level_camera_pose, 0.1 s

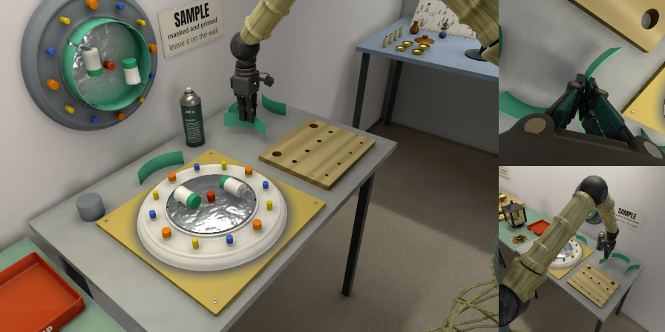R -23 632 1138, 1 100 -1, -46 0 -89, 4. Base. Camera 691, -2 59 81, 100 3 0
R494658534501600499454500411004 B500500500

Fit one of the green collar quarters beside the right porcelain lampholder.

R493649525501600499451500413000
